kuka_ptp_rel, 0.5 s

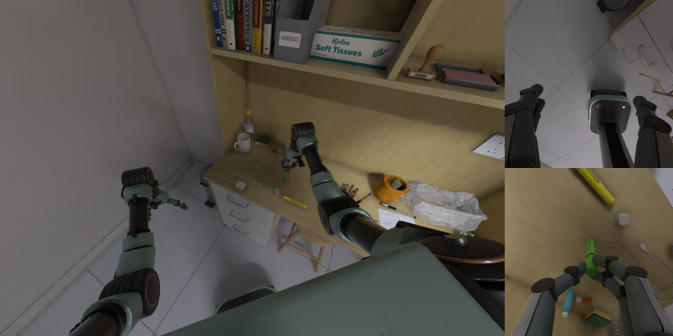R joints 32 15 75 13 -100 -94, 598 -354 884, 11 -2 -99, 0 100 -2, 4, tips 0 -10 145, 12 13 147, -12 7 146. L joints 24 0 81 0 -105 90, 544 237 842, 0 0 -100, 0 -100 0, 126, tips 0 75 145, 12 -74 147, -12 -74 147. Torso joints 754. Camera 129 -22 1512, 62 -18 -76, -28 -96 0

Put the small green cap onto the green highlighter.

R: PTP_REL {A1 -0.17, A2 -0.01, A3 -0.42, A4 0.00, A5 0.57, A6 -0.09}
R: GRIP(0.0)
L: PTP_REL {A1 0.03, A2 -0.01, A3 -0.06, A4 -0.02, A5 0.02, A6 0.00}
